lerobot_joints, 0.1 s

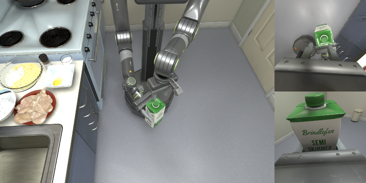R joints 17 -4 66 -112 35 -80, 641 -51 75, 73 62 -30, 65 -76 1, 67. L joints 61 -18 51 -3 -109 -130, 619 -48 230, 0 0 -100, 40 -92 0, 45. Torso joints 887. Camera 1013 -157 869, -54 2 -84, 3 100 0
{"right_j1.pos": 17.1, "right_j2.pos": -3.6, "right_j3.pos": 65.6, "right_j4.pos": -111.5, "right_j5.pos": 35.2, "right_j6.pos": -79.8, "right_grip.pos": 61, "left_j1.pos": 60.9, "left_j2.pos": -18.1, "left_j3.pos": 51.0, "left_j4.pos": -2.6, "left_j5.pos": -108.6, "left_j6.pos": -129.6, "left_grip.pos": 41, "t1.pos": 887.0}

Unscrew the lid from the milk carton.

{"right_j1.pos": 17.0, "right_j2.pos": -4.2, "right_j3.pos": 65.8, "right_j4.pos": -112.9, "right_j5.pos": 38.2, "right_j6.pos": -79.4, "right_grip.pos": 57, "left_j1.pos": 60.7, "left_j2.pos": -18.4, "left_j3.pos": 51.3, "left_j4.pos": -2.9, "left_j5.pos": -108.5, "left_j6.pos": -129.6, "left_grip.pos": 41, "t1.pos": 887.2}
